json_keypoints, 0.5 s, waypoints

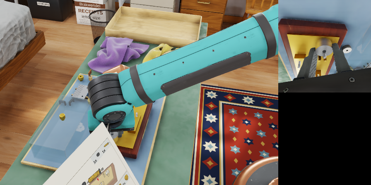R 682 209 61, 18 -33 -93, 88 48 0, 31. Camera 429 679 662, 27 -71 -65, -93 -37 2
{"arm": {"points": [660.4, 248.5, 171.6, 659.7, 196.3, 60.6, 704.3, 220.8, 60.4]}}

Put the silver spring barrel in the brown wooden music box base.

{"arm": {"points": [660.2, 248.8, 171.7, 655.2, 194.2, 60.7, 708.5, 223.5, 60.6]}}
